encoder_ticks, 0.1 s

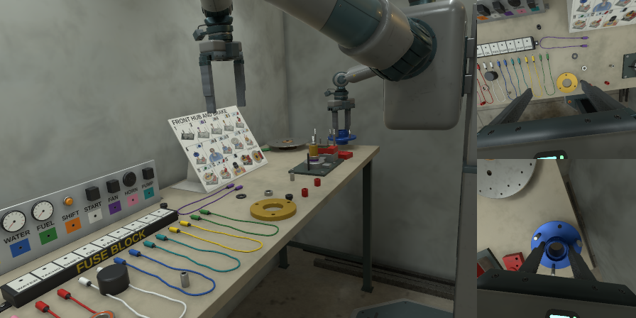R joints 107 85 -121 109 -94 76 56, 450 -561 76, 0 0 -100, -52 -85 0, 59. L joints 137 55 -124 120 -65 84 -124, 482 310 320, 0 0 -100, 0 -100 0, 128. Torso joints 704. Base. Camera -67 1048 394, 57 -79 -24, -82 -56 -9
3260,3017,670,3292,983,2910,2684,59,3607,2672,639,3418,1309,2999,641,128,704,0,0,2048

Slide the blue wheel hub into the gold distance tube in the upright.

3303,3020,725,3337,1014,3002,2722,48,3607,2674,639,3419,1309,2999,641,128,705,0,0,2048
